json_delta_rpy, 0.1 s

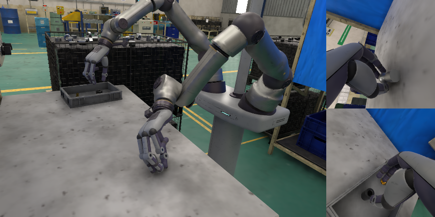R 629 -254 98, 0 0 -100, 91 42 0, 45, tips 16 21 137, 25 82 138, 6 82 138, -11 31 88. L 654 319 21, 1 60 -80, -91 -33 -26, 21, tips 15 -30 137, 24 -71 138, 6 -65 138, -11 -28 71. Camera 939 746 405, -51 -76 -39, -84 53 6

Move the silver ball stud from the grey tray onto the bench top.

{"left": {"grip": 0.24, "thumb": {"thumb_x": 0.0, "thumb_y": 1.6, "thumb_z": 0.0}, "index": {"index_x": 0.1, "index_y": -1.6, "index_z": 0.0}, "middle": {"middle_x": 0.0, "middle_y": -1.8, "middle_z": 0.2}}}
